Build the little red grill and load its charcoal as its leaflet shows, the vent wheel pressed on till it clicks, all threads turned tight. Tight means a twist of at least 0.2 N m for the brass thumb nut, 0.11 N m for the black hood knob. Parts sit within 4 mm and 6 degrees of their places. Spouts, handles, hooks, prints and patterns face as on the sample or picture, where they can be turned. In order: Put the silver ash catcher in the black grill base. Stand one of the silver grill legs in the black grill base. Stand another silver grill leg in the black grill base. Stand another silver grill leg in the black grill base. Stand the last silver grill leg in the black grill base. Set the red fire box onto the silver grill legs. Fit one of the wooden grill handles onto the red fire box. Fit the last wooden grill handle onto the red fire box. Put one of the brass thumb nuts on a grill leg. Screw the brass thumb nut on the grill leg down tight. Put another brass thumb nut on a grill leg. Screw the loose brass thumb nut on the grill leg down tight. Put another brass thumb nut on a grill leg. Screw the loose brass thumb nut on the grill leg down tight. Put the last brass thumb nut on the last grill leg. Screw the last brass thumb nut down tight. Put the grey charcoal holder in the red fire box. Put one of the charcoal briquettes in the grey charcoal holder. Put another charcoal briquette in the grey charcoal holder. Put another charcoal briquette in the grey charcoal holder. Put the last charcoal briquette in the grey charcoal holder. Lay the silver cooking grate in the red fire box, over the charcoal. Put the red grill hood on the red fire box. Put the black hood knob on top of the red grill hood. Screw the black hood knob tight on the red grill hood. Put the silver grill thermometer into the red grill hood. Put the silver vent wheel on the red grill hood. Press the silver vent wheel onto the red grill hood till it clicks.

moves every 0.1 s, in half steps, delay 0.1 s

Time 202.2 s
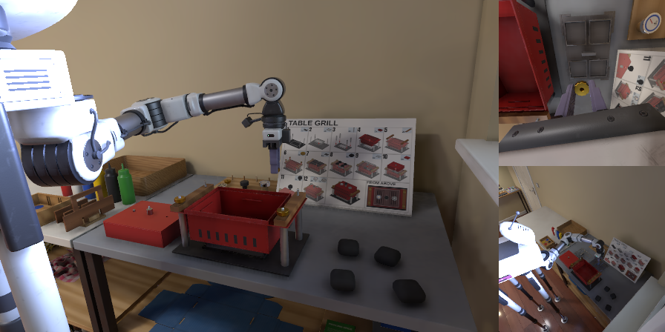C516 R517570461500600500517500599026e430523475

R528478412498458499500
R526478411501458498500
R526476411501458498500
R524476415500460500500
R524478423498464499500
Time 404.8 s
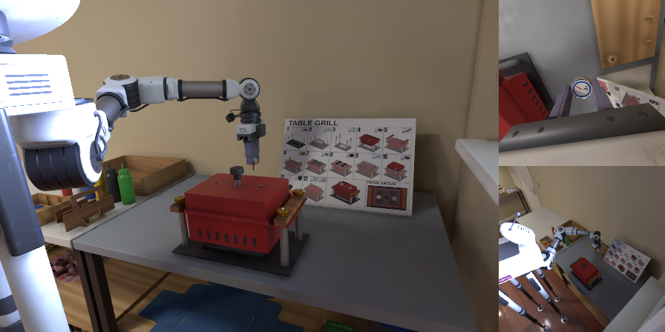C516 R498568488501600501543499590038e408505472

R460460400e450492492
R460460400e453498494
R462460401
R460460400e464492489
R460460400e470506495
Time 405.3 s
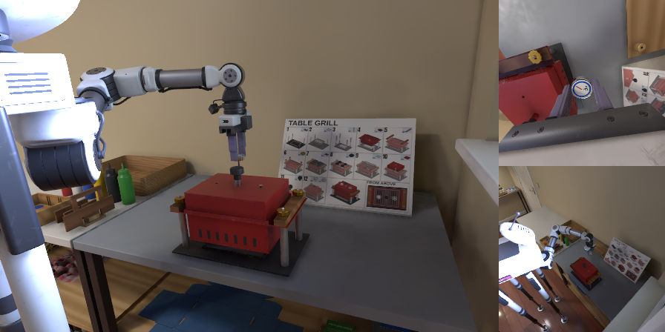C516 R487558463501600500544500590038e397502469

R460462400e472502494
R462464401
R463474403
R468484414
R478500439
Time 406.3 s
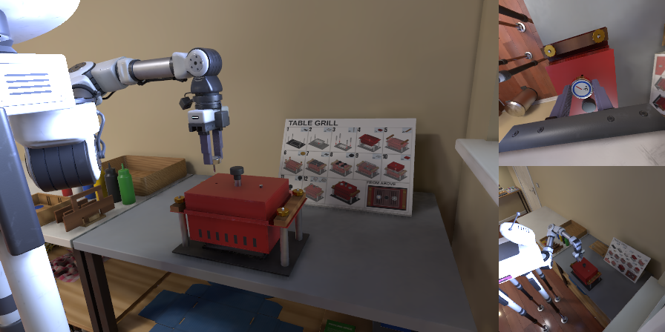C516 R475552435500600500545500589038e391499466

hold
R502514501
R503528499
R503534499
R502530501
R500524500
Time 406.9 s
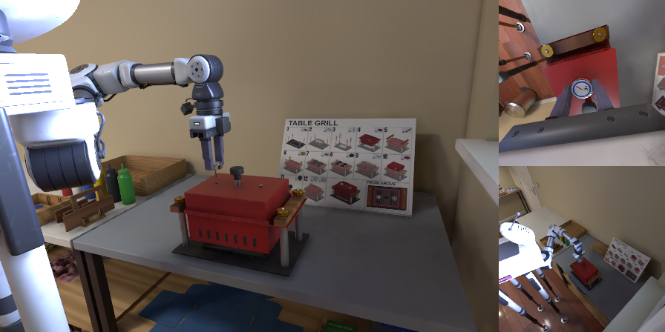C516 R476557434500600500545500589038e391500467

R500522500
R500524500
R500528500
R500528500
R500522500
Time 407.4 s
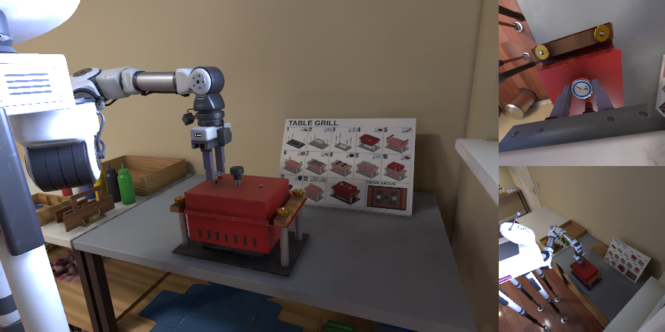C516 R476564435500600499545501589038e392503468

R500512500
hold
hold
R500500500500500500512
hold
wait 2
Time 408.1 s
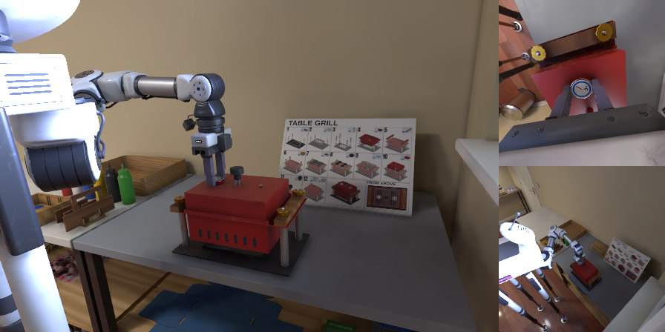C516 R476566435500600500545500589038e392504469

hold
hold
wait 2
R499478502
R498458510
R496448539
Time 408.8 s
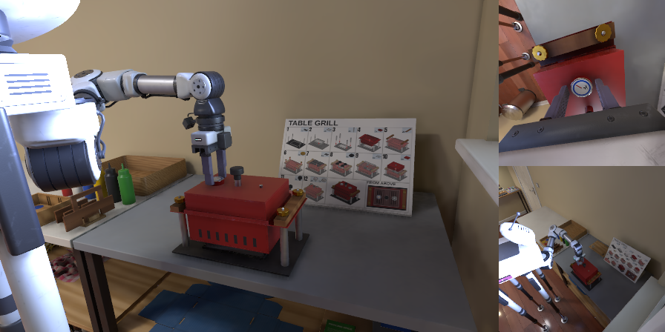C516 R475562435500600500545500589050e391503468

R493456572500500500506
R492482599
R489512613
R490534616
R490544616
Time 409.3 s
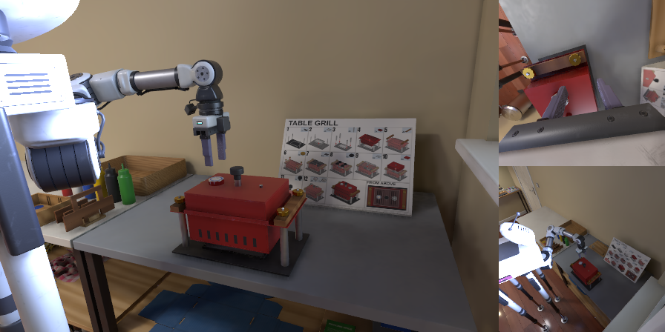C516 R474559456500600499545500589056e385505467

R489550613
R489552611
R489552611
R491552612
R491552612
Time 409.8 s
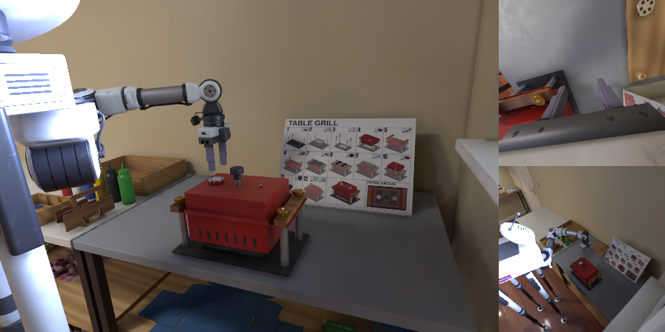C516 R472571484501600499545500589056e383515469

R491552612
R491552612
R491552612
R492552610
R492550610502498501500
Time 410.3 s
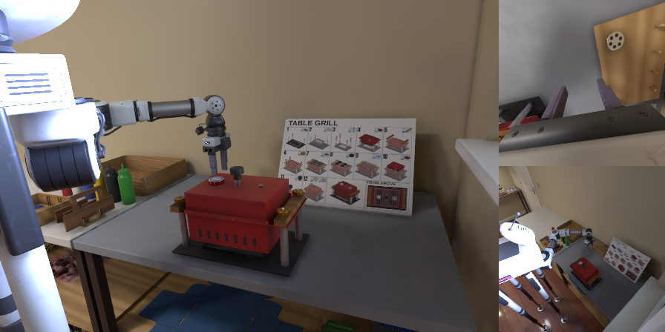C516 R469584515501600499545500589056e389525473

R492548604
R494544593
R497534571
R499522549
R499510525
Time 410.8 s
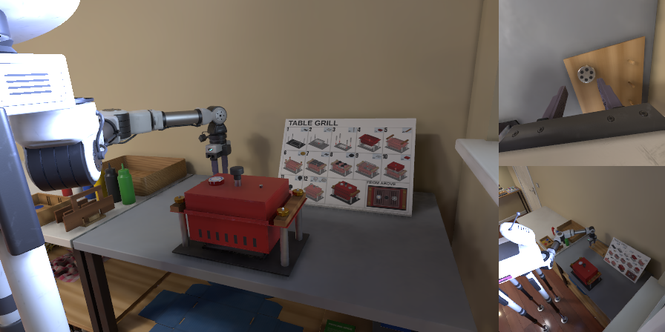C516 R468594534500600500544500590056e399530475

hold
hold
hold
hold
R502514501
R504528501
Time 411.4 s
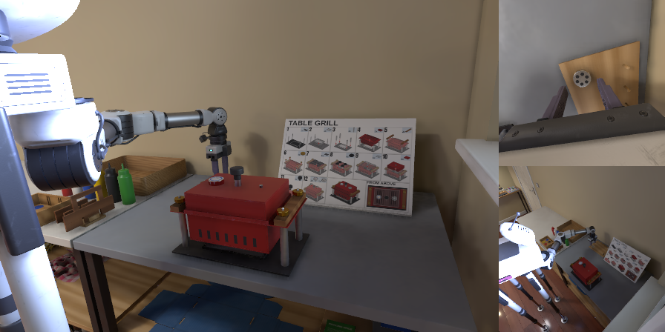C516 R468595537500600501544499590056e401531475

R503544499499500497500
R503546499
R500540500
R500528500
R500514500
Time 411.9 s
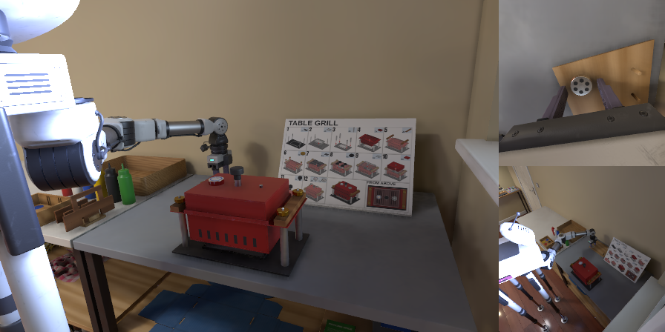C516 R468605536502600500544499590056e401536476

hold
hold
R500500500500500500460
R500500500500500500460
R500500500500500500460
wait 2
R500500500500500500460
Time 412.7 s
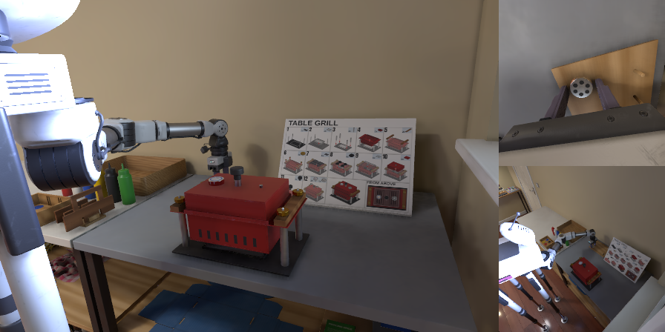C516 R468605536502600500544499590040e402537476

R500500500500500500490
R500500500500500500490
R500500500500500500490
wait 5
R500478500
R503456492
R510438465500498500500
R520436433500494500500
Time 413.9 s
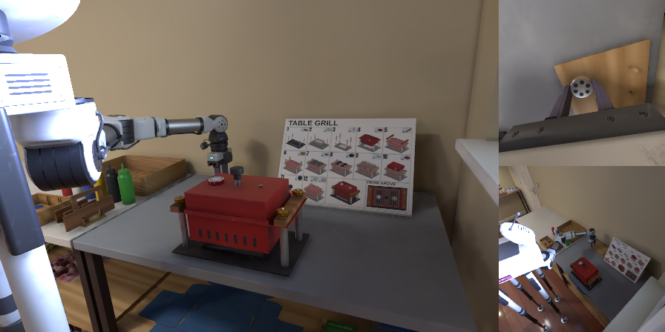C516 R469598534502600500544499590039e400533475

R528436410500492500500
R534440402500492500500
R535444398499494502500
R534446395497494501500
R535446393498492499500
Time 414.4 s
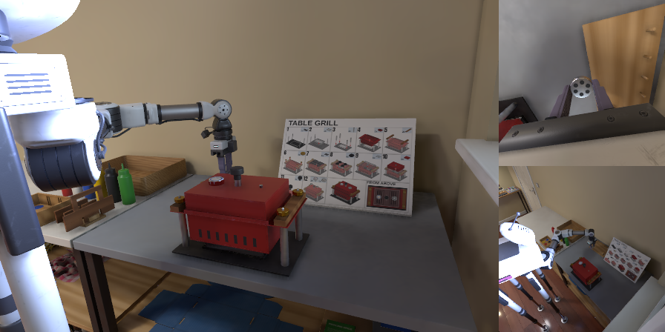C516 R477584510501600501538499592039e393523473

R535446393498492499500
R534448395498492499500e505476498
R536448396498492499500
R536448396500492500500
R535448393499494502500
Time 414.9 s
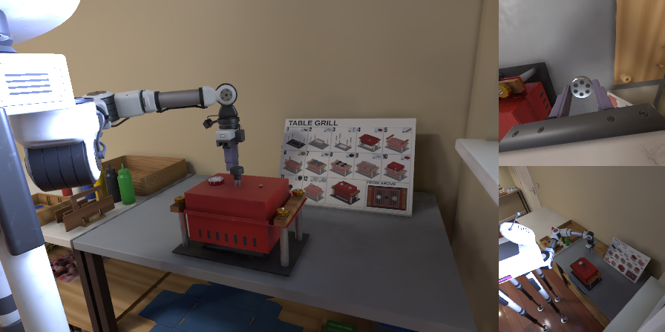C516 R485570483501600500532499595039e394515472

R535448393497494501500
R535448393498494499500
R536448394498492499500
R534448395500492500500
R536448396500492500500
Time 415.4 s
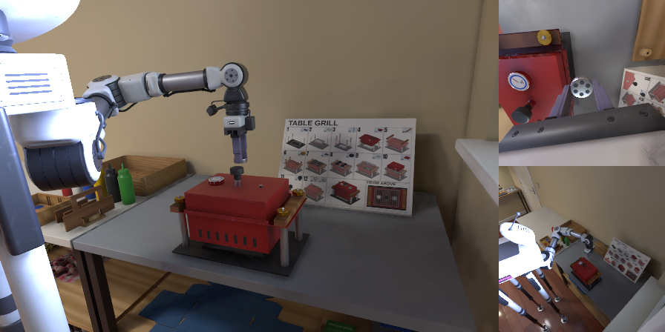C516 R492559459501600500526500596039e401507472

R535450393498494499500
R535454392498494499500e566478494
R535462392498494499500e575494498
R535484398500494500500e576494496
R531506409500494500500
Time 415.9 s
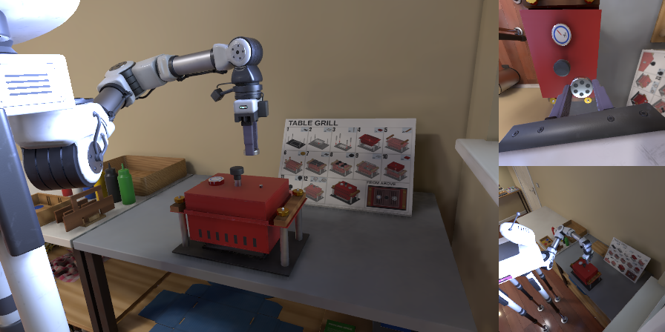C516 R500548432501600500521500598039e416500470

R520524439498494499500
R508530471
R502524494
R500510500500500500500
hold
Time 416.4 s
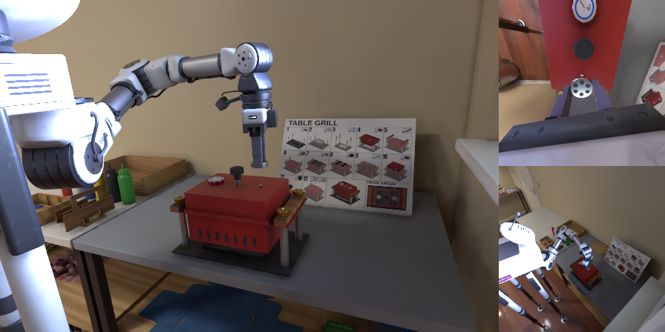C516 R504553422501600499518501598039e426499469

hold
hold
R500516500
R500532500
R502546501
R501548503
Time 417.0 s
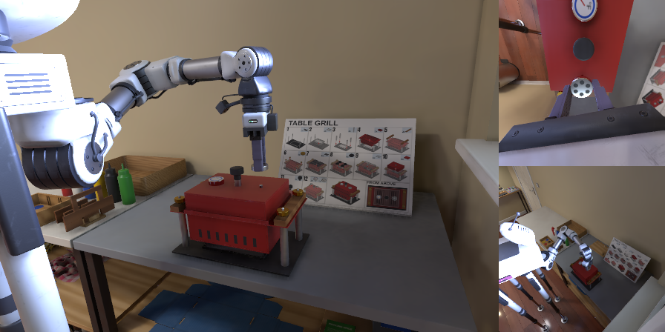C516 R504556422501600499518501598039e426500469

R500540500
R500528500
R500520500
R500516500
R500510500
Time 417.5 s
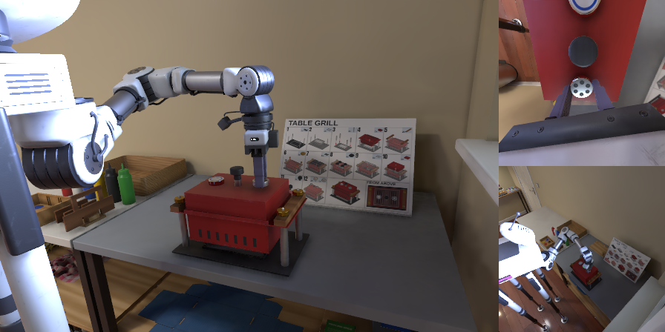C516 R504565422501600499518501598039e427504471

hold
hold
R500500500499500502511
hold
hold
hold
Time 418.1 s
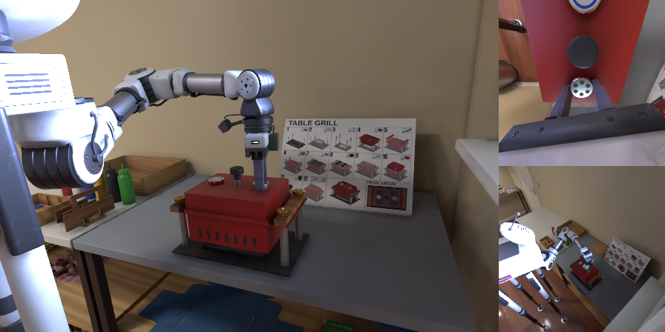C516 R504566422500600499518501598039e427504471

hold
hold
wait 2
R500490500
R497480501502500501464
R497480501
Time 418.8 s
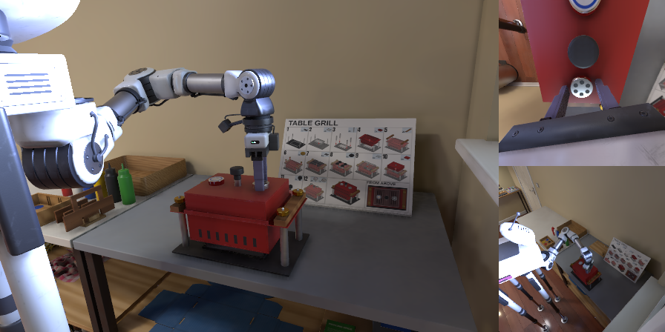C516 R504565422500600499518501598050e427504471

R500488500
hold
hold
hold
R498502499
